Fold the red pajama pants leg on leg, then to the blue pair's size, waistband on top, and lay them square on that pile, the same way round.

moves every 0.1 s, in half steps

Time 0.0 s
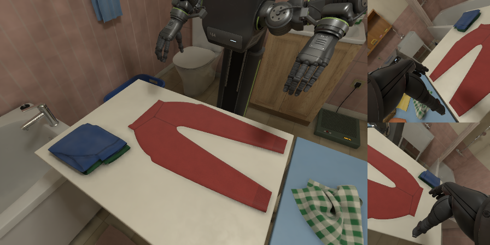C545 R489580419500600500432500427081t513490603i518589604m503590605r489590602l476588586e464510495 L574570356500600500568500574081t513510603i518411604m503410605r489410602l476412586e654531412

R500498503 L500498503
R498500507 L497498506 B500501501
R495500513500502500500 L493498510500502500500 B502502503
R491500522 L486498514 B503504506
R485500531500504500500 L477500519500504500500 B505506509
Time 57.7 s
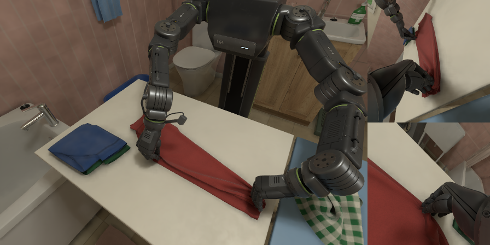C545 R476629339509598515448517416000t512534606i520543606m502541607r489539603l477540592e484567427 L551630302494598484593500463000t511452602i519460605m503462605r489462602l476460592e612580362

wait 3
R498498504t502518494i497491497m502495497r500501500l499502500 L501498504501500501500t504489494i497510495m501504498r500498501l500498500
R497498503t501506497i498500499m501504498r500508500l498506501 L501496504t502505500i498500499m500495500r500491501l498492501
R499498501499500501500t501491499i498512500m500514499r500515500l498515501 Lt502522503i499486501m500483501r499483501l499484501
R497498500497500503500t501485499i500514500m500516499r500516500l500517500 L501494504t503526503i501482501m501481500r500484500l500482500
R497496500496500504500t501483499i499515499m501515499r501510500l501514500e501514501 Lt502529504i501484501m500484501l501488499
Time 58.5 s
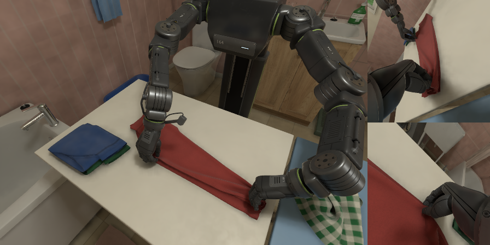C545 R475630338509599515448517416004t512532605i518548606m503549606r489548602l475549593e484567427 L551630302493599484593500463000t511452599i518459603m502457603r489451603l475450593e612580362

R496496498494500503500t500490499i499508499m501507499r500508500l501507499 L500494506t501528506i501482503m500488502r501492499l501494499
R496494498493500504500l501504499 L500494506i500490501m501495500l501496499
R496492498491500505500t499500500 L498492504m501497500l501497500
R497490500490500507500t500501500i500499500 L500490503
R499484501489500505500 L500488503
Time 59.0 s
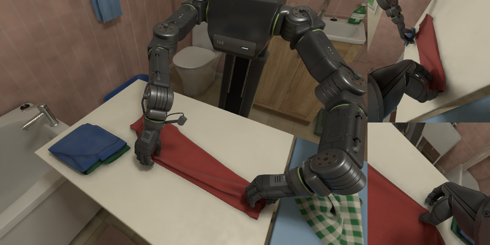C545 R475629337506599510448512416027t512519604i517559605m504559605r489559603l477560591e482568428 L551629303493599484593500463027t512481604i518441605m503441605r490440602l477439592e612580362

R500478503489500505500 L500486503
R500472506489500505500 L500482503
R501468507490500507500 L500478503
R503464509490500507500 L501476504
R505462511 L500476506
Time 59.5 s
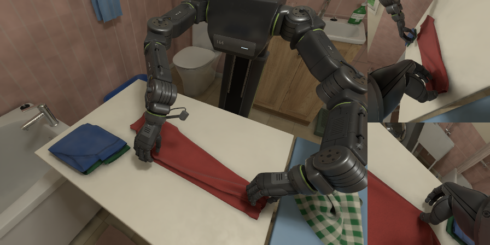C545 R474624337501600502447502415026t513520604i518558605m504559605r489559603l477561591e477564430 L551626302493599484593500463028t512481604i518440605m504441605r490440602l477438592e612579362

R505464514494500503500 L500478506
R504472513 L498484504
L500490503
hold
hold
